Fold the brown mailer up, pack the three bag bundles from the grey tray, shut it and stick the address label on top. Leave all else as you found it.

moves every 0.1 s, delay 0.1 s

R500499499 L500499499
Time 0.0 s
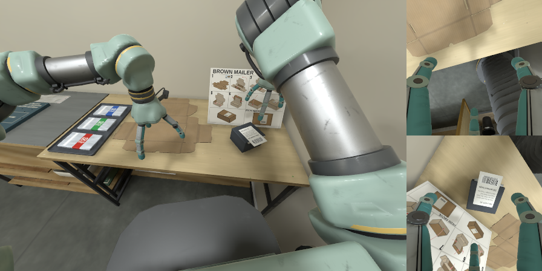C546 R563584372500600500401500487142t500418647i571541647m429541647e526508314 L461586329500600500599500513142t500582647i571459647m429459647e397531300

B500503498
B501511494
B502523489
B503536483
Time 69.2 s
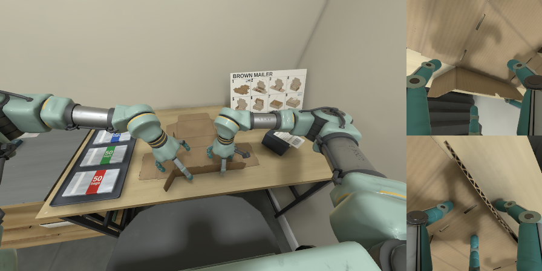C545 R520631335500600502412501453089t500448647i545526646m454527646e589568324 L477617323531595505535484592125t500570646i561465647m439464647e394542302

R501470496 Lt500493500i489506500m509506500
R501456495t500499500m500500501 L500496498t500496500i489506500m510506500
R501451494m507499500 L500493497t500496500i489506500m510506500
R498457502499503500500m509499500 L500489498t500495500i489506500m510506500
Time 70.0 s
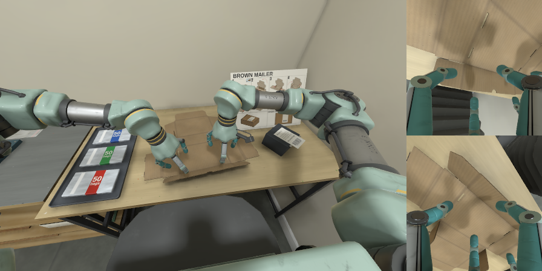C545 R518611340500600499407500462089t500448647i546526646m454526647e586556326 L477612322531595505535484592073t500551646i534480641m463479644e394538300

R485502546501519500500 L501482498t500488494i496502494m509505490
R488510537501516500500 L503484497501498501500t500488491i497501498m504502495e502487499
R492520524501511500500 L505487496502497501500t500488488m502501498
R496530512 L507492495503495502500t500490494i497502499m502501499
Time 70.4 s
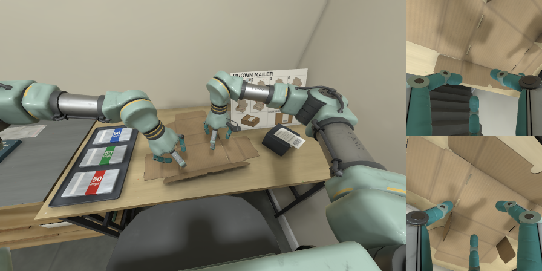C546 R513613355500600500401500483089t500448647i546526646m454526647e578558328 L477606322530595505534484593050t500537640i527484633m473485633e395534299

R499536504 L509495494504494503500t500493500i490506495m510505495
R500537500 L511499493504492504500t500502502i500500499m500499500
R501534499 L512501492505491504500t500501497i502499501m498499501
R500529499 L514503492505490504500t500500495
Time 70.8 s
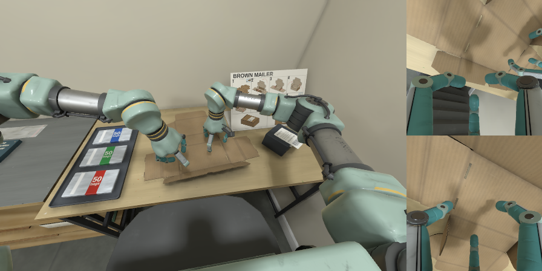C546 R513627357500600500401500486089t500448647i546526646m454526647e577566328 L481605320525596513526480595042t500532636i523486631m476486632e399531301

R500524499 L514504491506490504500
R500517498 L515504492506489505500t500499499
R501513498 L514504491506489505500
L514505493505489505500
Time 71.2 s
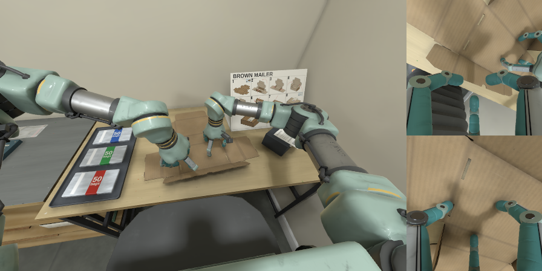C545 R512631358500600501401500486089t500447647i546526645m454526646e576569328 L485607318519596521517475596044t500530633i525485633m474485633e409529306

Rt500501500i499501502 L514506494505490505500
L514506495505490505500
Ri498501502 L514506495505490504500
Ri498501502m500501501 L514506495506490504500
